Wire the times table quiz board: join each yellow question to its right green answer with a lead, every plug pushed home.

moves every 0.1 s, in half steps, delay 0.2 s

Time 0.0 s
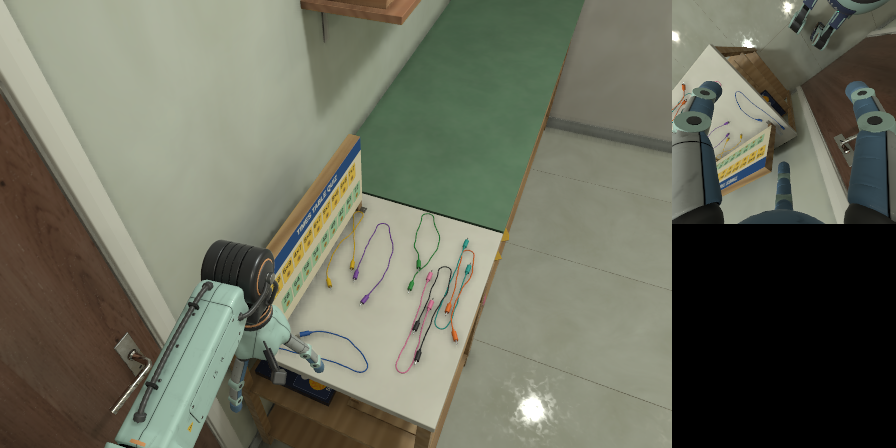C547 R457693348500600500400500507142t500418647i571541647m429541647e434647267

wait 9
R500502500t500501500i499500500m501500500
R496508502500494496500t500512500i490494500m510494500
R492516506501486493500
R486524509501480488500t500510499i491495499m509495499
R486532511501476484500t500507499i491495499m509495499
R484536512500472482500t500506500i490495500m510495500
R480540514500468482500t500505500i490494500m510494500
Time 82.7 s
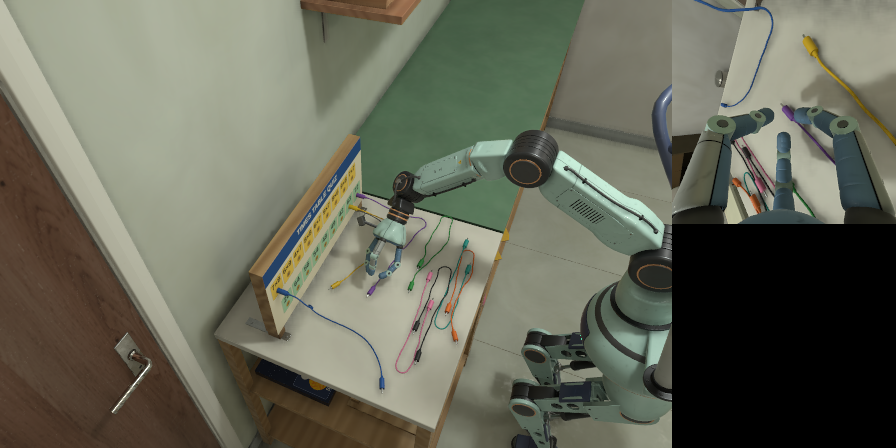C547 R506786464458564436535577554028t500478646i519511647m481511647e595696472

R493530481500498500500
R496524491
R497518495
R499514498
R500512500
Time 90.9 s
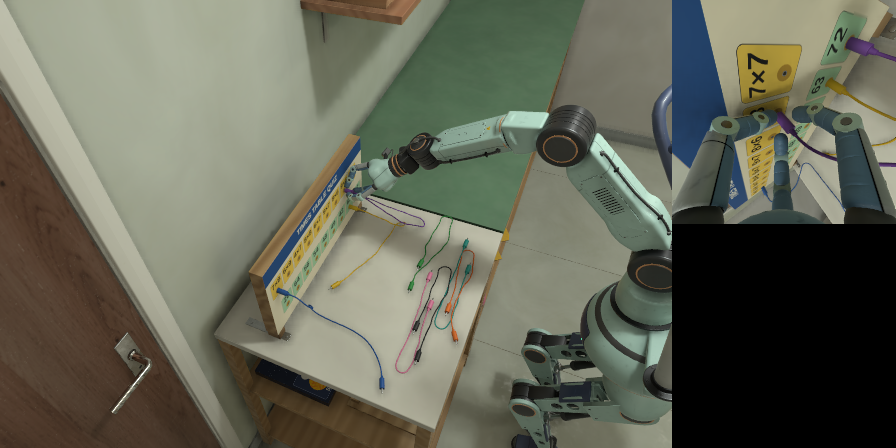C547 R492753513421560510545569443025t500482646i521507644m480508644e608676467

Rt500494502
Rt500494503
Rt500493503
hold
R498498501
R508498494t500493502
R517500489
R514500491t500497500
Rt500503498i498501501m501501501
Rt500505499i498502502m502502502
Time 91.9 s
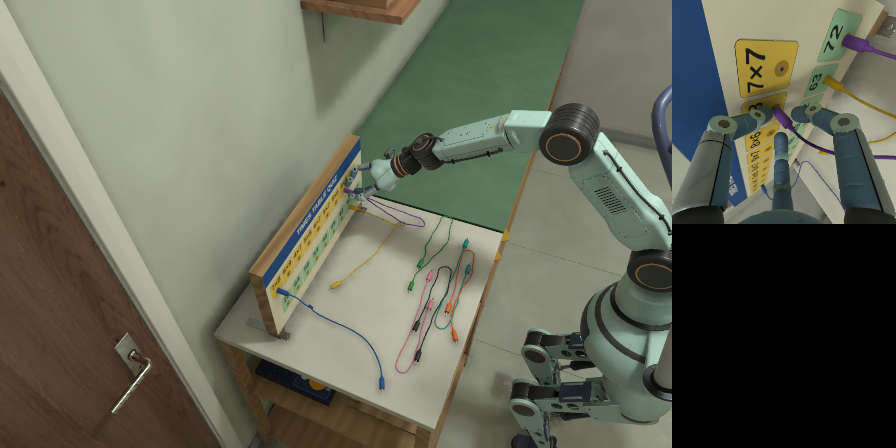C547 R494753512421560511545569443028t500476649i520507644m480507644e610674466

Rt500504499i498502502
R502500499i491498501m509498501
Rt500501499i488495497m512495497
R500500500t500501500i487494496m512494496
Ri487493494m513493494
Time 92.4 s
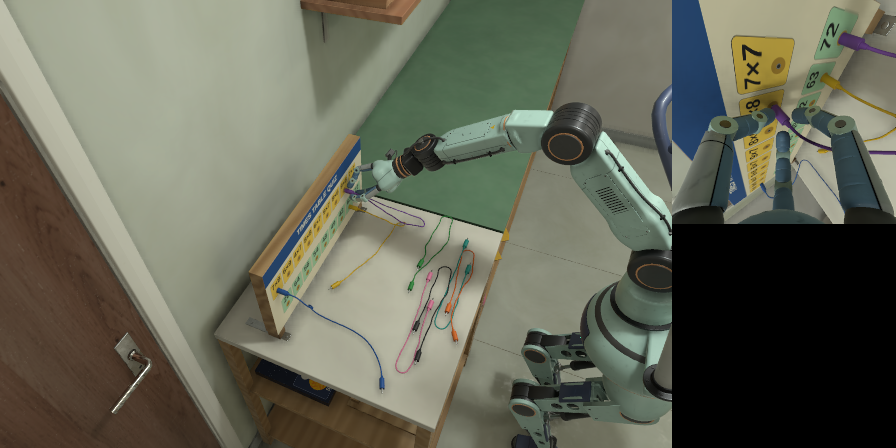C547 R495753511421560510545569443022t500480647i516508646m483509646e610674466

Ri486493492m512493494
Ri485493491m513494494
Ri486495492m512496494
hold
hold
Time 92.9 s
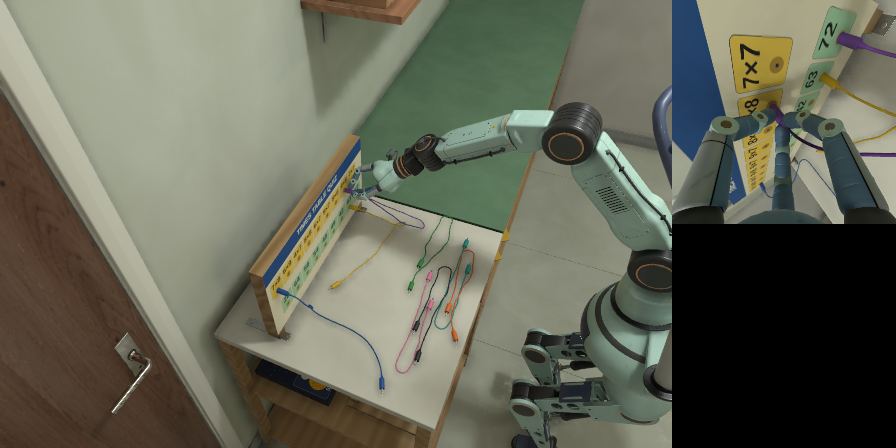C547 R495753511421561510545569443009t500481647i509502644m492502644e610674466

hold
R489498505
R482498509
R478498510
R475498512
R473498513
R469500513i488493494
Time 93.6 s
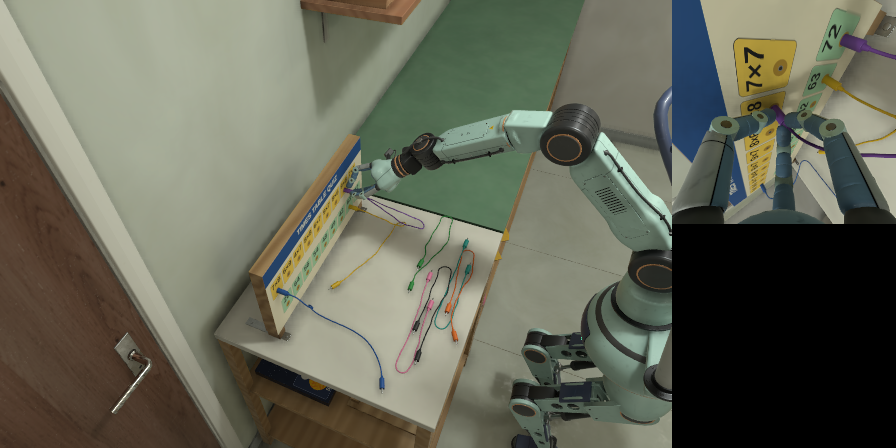C547 R494753512421561510545568443010t500481647i509505645m493505644e609675466

R470502512
Rm508491495
hold
hold
R487506502t500497499i510501501m486500502
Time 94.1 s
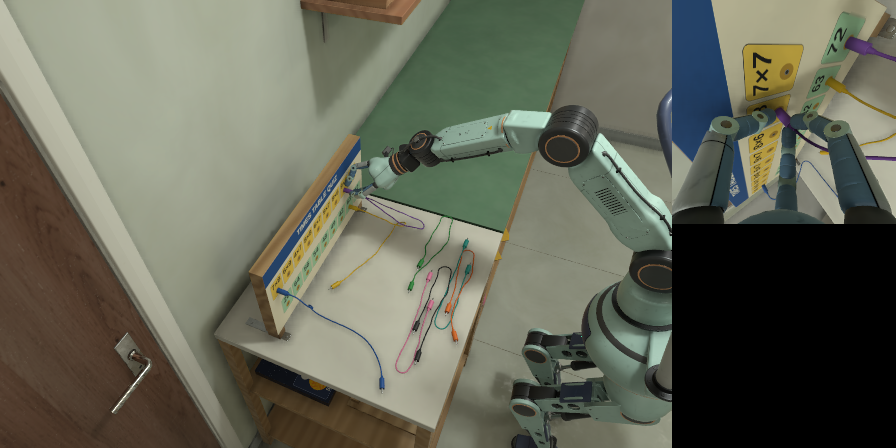C547 R493752513422561510546568443016t500481647i510511645m494511644e608676467

R500506496t500497500i511501502m483500503
R502506495t500498500i513501502m483503503
R503502496i510500501m493501501
R505498497i501499500m501500500
R507498497i497499500
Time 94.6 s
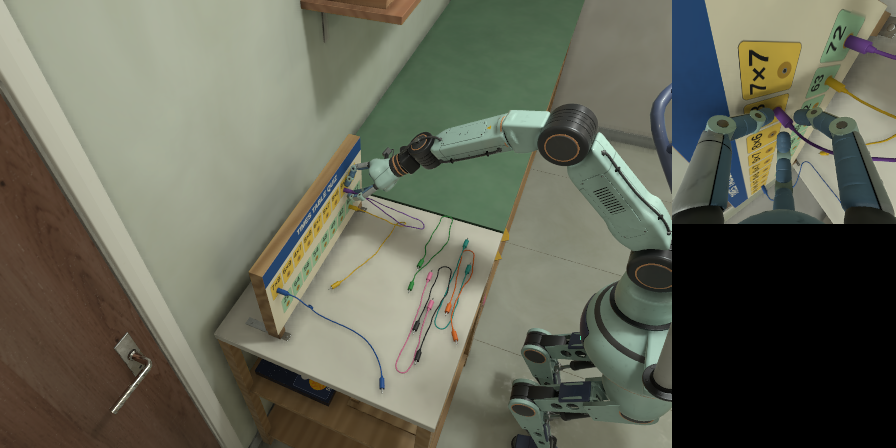C547 R493753512421561510545568443029t500478647i519512647m479511647e609675466

R518490496m503499500
R534478492
R555466485500498500500m501500500
R567462472503494501500
R568464452507486501500
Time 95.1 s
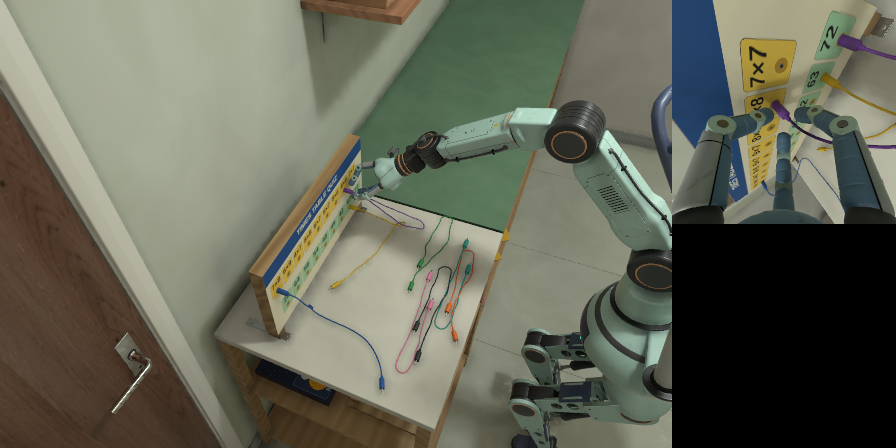C547 R498750511421560511545569443029t500478647i519511647m480511647e612671465

R560470431511476499500
R547474417514470498500
R528480411515466499500
R498490408515466499500
R470500410515466499500
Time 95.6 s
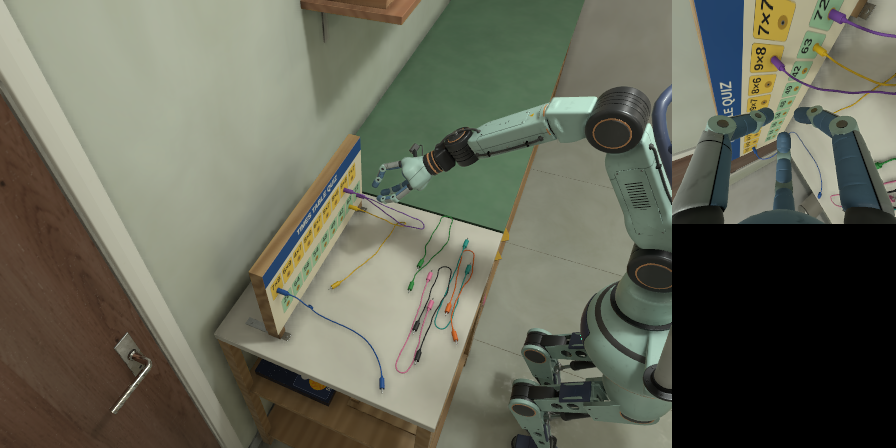C547 R514741497420559503552573456028t500478647i519511647m481511647e627659456

R455518422515466499500
R452536437515466499500
R450560462514466502500
R451580486514468502500
R450592498514468502500
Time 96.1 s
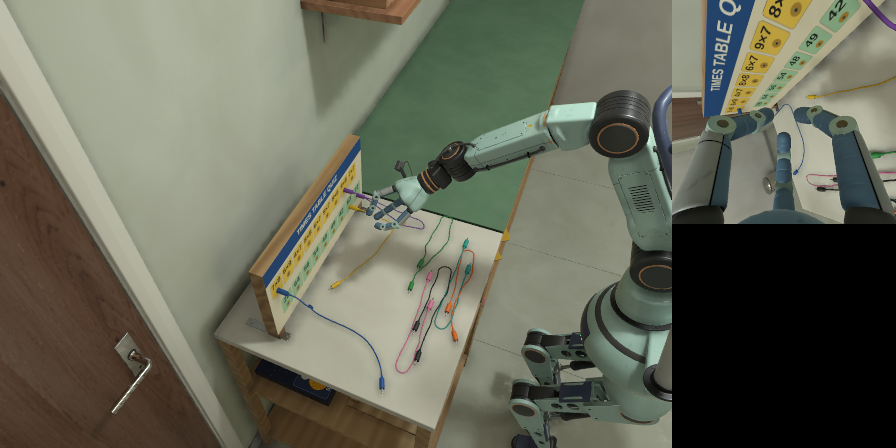C547 R507744474421560487562577486028t500478647i519511647m481511647e624660453

R450594498514468502500
R452592497514468502500
R454590496513470500500
R461580497511478499500
R469570495507486501500
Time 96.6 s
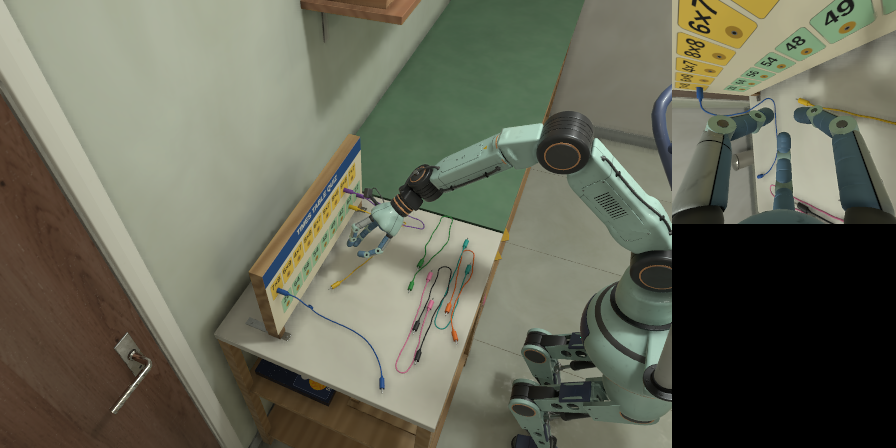C547 R494767471427562472561578516028t500478647i519511647m481511647e604678461

R480550496504494503500
R489534496
R495516498500500500500
hold
hold
